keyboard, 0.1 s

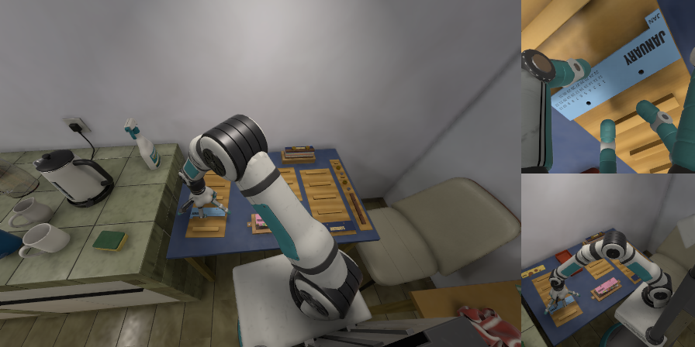R -256 787 440, 0 100 0, -1 0 100, 64, tips 0 -40 146, 113 -37 129, 23 32 147, -24 32 147, -113 -36 129. Base. Camera 844, 0 77 64, 100 0 0

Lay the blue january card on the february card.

> f7 x6 thumb 0 2 -1 index -3 1 2 middle -2 -2 0 ring 1 -2 -1 little 3 0 2
